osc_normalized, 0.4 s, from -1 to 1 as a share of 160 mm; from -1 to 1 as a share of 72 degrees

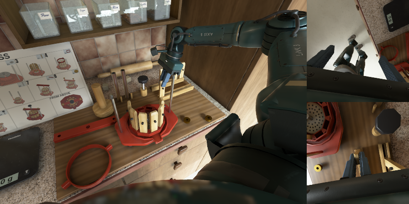R 480 -403 1016, 7 31 -95, 98 -17 1, 10. L 282 281 1244, 0 0 -100, 65 -76 0, 110. Base. Head -38 45. Camera 94 -50 1410, 56 -44 -70, -61 -79 0

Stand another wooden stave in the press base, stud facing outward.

[-0.009, 0.007, 0.149, 0.000, 0.000, 0.028, 1.00, 0.000, 0.000, 0.000, 0.000, 0.000, 0.000, -1.00, 0.000, 0.000, 0.000, 0.000, 0.000]
